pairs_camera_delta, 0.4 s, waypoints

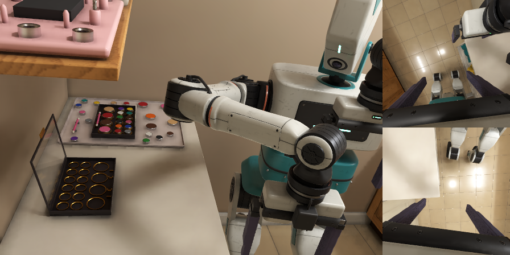R 174 254 646, -11 87 49, 99 14 -2, 128. L 321 102 696, -11 87 49, -99 -14 2, 128. Base. Camera 683, 11 -87 -49

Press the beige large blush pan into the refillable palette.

R: position x=+0 y=+0 z=+0 | L: position x=-1 y=+0 z=+0 | base forward=+14 left=-1 turn_left=-13.2
